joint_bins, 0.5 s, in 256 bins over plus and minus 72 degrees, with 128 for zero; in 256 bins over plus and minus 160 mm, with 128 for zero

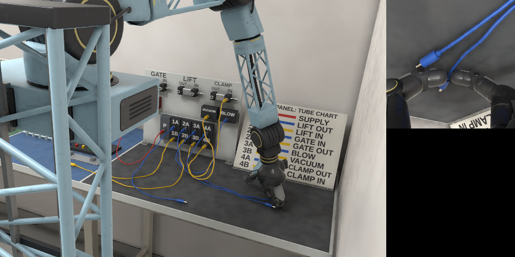R joints 15 76 -15 93 -62 -12 6, 696 -321 856, 25 -15 -96, 75 66 9, 4, tips 0 -17 157, 30 125 157, 0 10 160, -30 125 157. Torso joints 829. Camera -487 -442 1528, 88 33 -34, 37 -93 6

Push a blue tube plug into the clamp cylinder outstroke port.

128 126 128 130 127 128 128 0 128 132 126 128 126 130 128 121 124 128 125 130 128
